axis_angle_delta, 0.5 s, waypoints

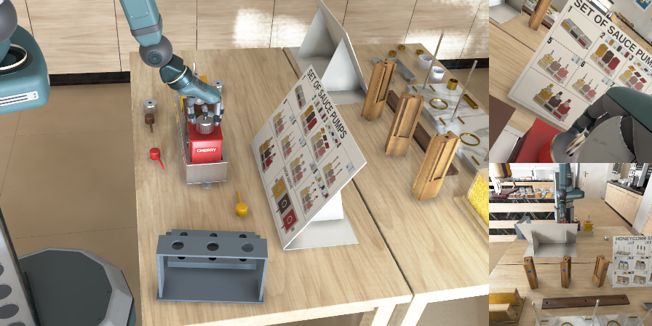R 492 -181 969, 4 6 -100, 86 -51 0, 27, tips 16 18 124, 14 75 125, 7 45 69. Base. Camera 24 -1144 1723, 41 65 -64, 88 -48 7

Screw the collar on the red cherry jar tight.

position: 0.1 -0.1 0.0; rotation: 0.34 0.83 -0.45 0.1; gripper: 1.9; thumb: -2.4 0.7 -0.1; index: 2.3 -0.6 0.0; middle: 0.0 0.0 -0.1
base: 0.0 0.0 0.0
